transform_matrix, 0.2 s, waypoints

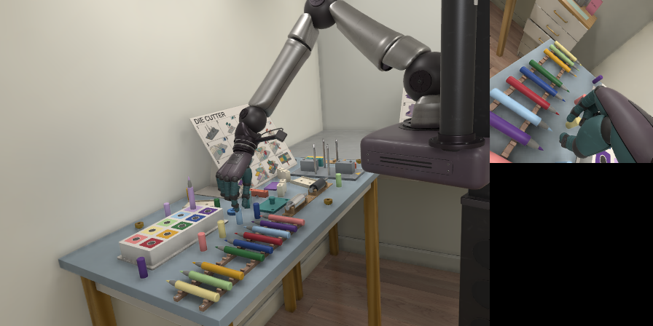R 395 329 78, 0 4 -100, -32 95 4, 10, tips 15 29 125, 16 65 126, 7 43 74, -10 40 66, -21 39 59. Base. Camera -356 853 420, 78 -58 -25, -61 -78 -11
matrix: -0.948 -0.318 0.003 0.395 -0.318 0.947 0.042 0.329 -0.017 0.039 -0.999 0.078; gripper: 0.010; thumb: 0.015 0.029 0.125; index: 0.016 0.065 0.126; middle: 0.007 0.043 0.074; ring: -0.010 0.040 0.066; little: -0.021 0.039 0.059
base: 0.000 0.000 0.000

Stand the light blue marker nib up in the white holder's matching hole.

matrix: -0.932 -0.308 -0.192 0.368 -0.307 0.951 -0.034 0.322 0.193 0.027 -0.981 0.074; index: 0.016 0.064 0.126
